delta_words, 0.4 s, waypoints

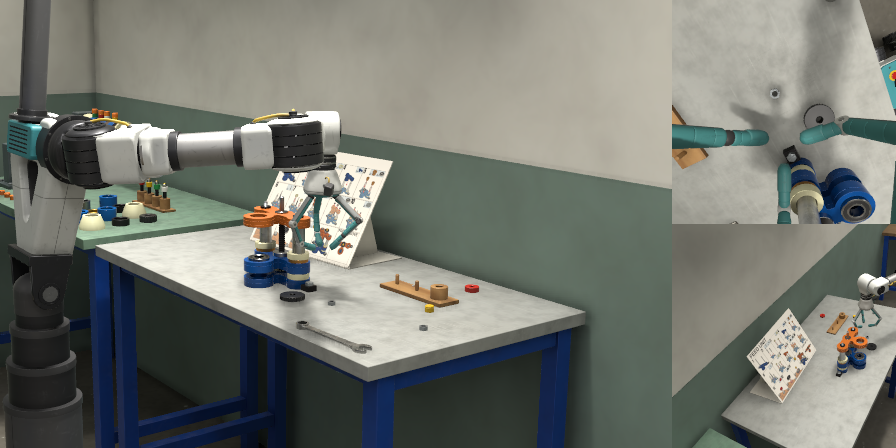R -25 546 2229, 0 100 0, -94 0 33, 37, tips 0 -25 167, 22 13 167, -22 13 167. Base. Camera 644, 0 21 98, 100 -1 0

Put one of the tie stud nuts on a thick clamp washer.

R right 25 down 94 near 39 ccw 12 close 1t500499500i500500500m500500500 B500500500
